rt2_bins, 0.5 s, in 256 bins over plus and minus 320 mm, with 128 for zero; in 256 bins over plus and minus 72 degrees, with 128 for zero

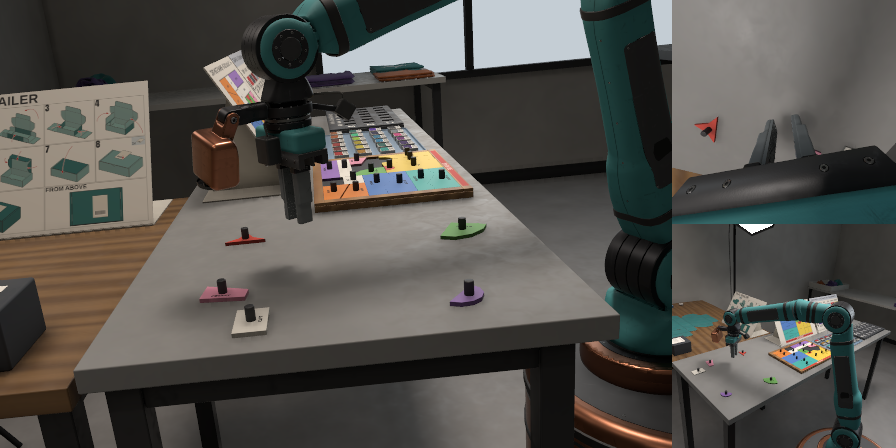R 627 386 77, 0 -1 -100, -72 69 -1, 22. Camera 378 1248 331, 21 -93 -30, -98 -19 -9

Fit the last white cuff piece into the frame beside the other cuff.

0 131 182 125 128 128 146 204
